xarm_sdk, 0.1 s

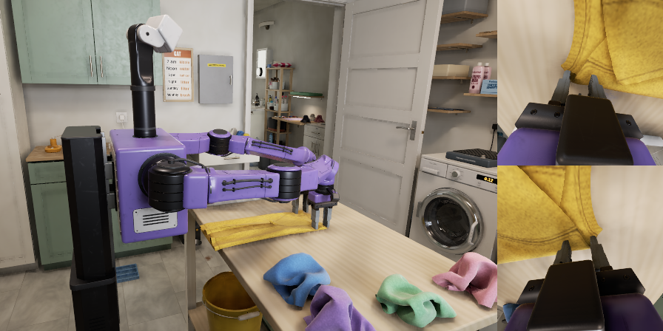R 636 -63 859, 0 0 -100, 100 0 0, 38. L 642 82 861, 0 0 -100, -100 0 0, 37. Base. Camera -74 -996 1357, 40 88 -24, 91 -40 2
right.set_servo_cartesian([635.9, -62.7, 858.7, 180.0, 0.0, 90.0])
right.set_gripper_position(346)
left.set_servo_cartesian([642.4, 82.3, 860.6, -179.8, 0.1, -90.2])
left.set_gripper_position(335)
base.move(0.0, 0.0, 0.0)

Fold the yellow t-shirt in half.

right.set_servo_cartesian([636.2, -62.3, 853.6, 180.0, -0.1, 90.0])
left.set_servo_cartesian([642.6, 82.3, 855.9, -179.9, 0.1, -90.0])
base.move(-0.1, 0.0, 0.0)
